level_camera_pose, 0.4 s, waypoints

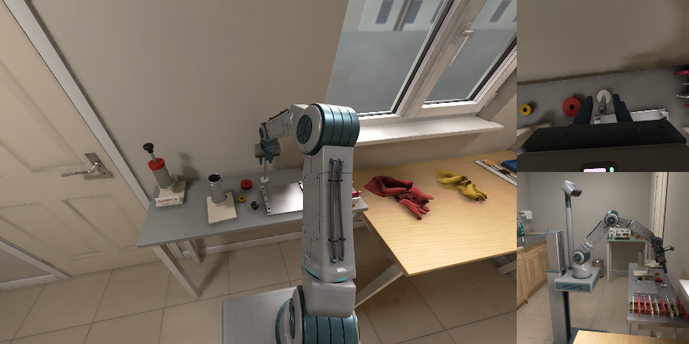R 35 554 699, -5 94 34, 99 0 15, 36. Base. Camera 685, 0 67 75, 100 0 0
R509639425495594534599500515036 B500500500

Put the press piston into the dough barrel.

R509638425495594534599500515000
